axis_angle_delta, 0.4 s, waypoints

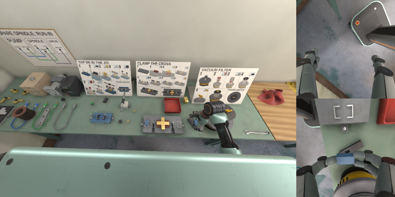R 358 -324 932, 0 0 -100, 100 0 0, 34, tips 0 -27 129, 12 24 130, -12 25 131. L 108 328 833, 0 0 -100, -64 -77 0, 126, tips 0 75 145, 12 -74 147, -12 -74 147. Base. Camera 120 -2 1609, 54 2 -84, 3 -100 0

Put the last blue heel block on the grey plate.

right position: 0.0 0.3 0.2; rotation: -1.00 0.03 -0.07 0.2; gripper: 2.0; thumb: 0.0 0.8 -0.3; index: 0.0 -0.6 -0.2; middle: 0.0 -0.7 -0.3
left position: 0.0 0.3 -0.1; rotation: -1.00 0.01 -0.02 0.2
base: 0.0 7.2 0.1
